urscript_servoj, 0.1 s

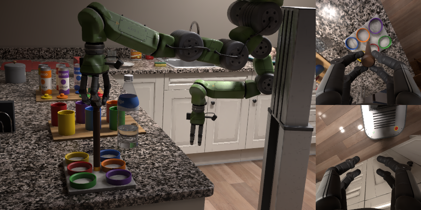R joints 1 -32 2 118 146 107 63, 246 -199 809, 0 0 -100, 12 99 0, 40, tips 18 -28 147, 18 28 146, -18 28 146, -18 -28 146. L joints 24 43 47 23 60 -147 -71, 612 431 1152, 0 0 -100, 29 96 0, 16, tips 21 14 144, 18 -18 146, -18 -7 143, -18 10 143. Torso joints 827. Base. Camera 388 1614 1471, 3 -96 -26, -100 -3 3
servoj([0.0088, -0.5591, 0.0394, 2.0604, 2.5473, 1.8614, 1.0934]) # right
rq_move(175) # right
set_thumb([0.018, -0.028, 0.147]) # right
set_index([0.018, 0.028, 0.146]) # right
set_middle([-0.018, 0.028, 0.146]) # right
set_ring([-0.018, -0.028, 0.146]) # right
servoj([0.4140, 0.7437, 0.8126, 0.4054, 1.0394, -2.5725, -1.2422]) # left
rq_move(222) # left
set_thumb([0.021, 0.014, 0.144]) # left
set_index([0.018, -0.018, 0.146]) # left
set_middle([-0.018, -0.007, 0.143]) # left
set_ring([-0.018, 0.010, 0.143]) # left
set_torso([0.827])
set_base([0.000, 0.000, 0.0000])

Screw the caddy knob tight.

servoj([0.0084, -0.5607, 0.0392, 2.0619, 2.5477, 1.8604, 1.0942]) # right
rq_move(174) # right
servoj([0.4159, 0.7376, 0.8200, 0.4058, 1.0420, -2.5756, -1.2400]) # left
rq_move(188) # left
set_thumb([0.020, 0.026, 0.146]) # left
set_index([0.018, -0.026, 0.146]) # left
set_middle([-0.018, -0.025, 0.146]) # left
set_ring([-0.018, 0.025, 0.145]) # left
set_base([0.000, 0.000, 0.0001])
